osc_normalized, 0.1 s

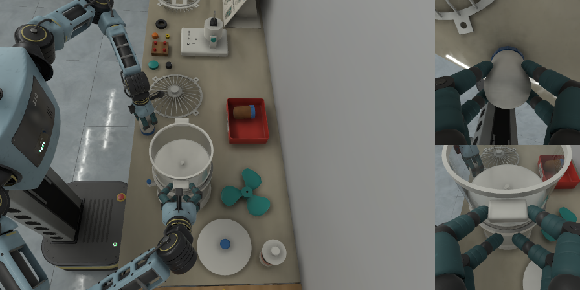R 489 -150 282, 0 82 -57, 100 1 0, 39, tips 19 -27 131, 19 28 131, -19 13 128, -19 -13 128. L 334 228 65, 0 0 -100, 55 -83 0, 30, tips 20 22 129, 19 -23 130, -19 -25 130, -19 25 130. Base. Camera 526 -454 1100, 7 49 -87, 100 -3 7

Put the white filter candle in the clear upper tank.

[0.000, 0.000, 0.000, 0.000, 0.000, 0.000, 0.57, 0.000, 0.006, 0.000, 0.000, -0.018, -0.006, 0.000, -0.017, -0.006, 0.000, 0.020, -0.006, 0.000, 0.000, 0.050, 0.000, 0.000, 0.000, 0.73, 0.000, 0.000, 0.000, 0.000, 0.000, 0.000, 0.000, 0.000, 0.000, 0.000, 0.000, 0.000, 0.000, 0.000, 0.000]
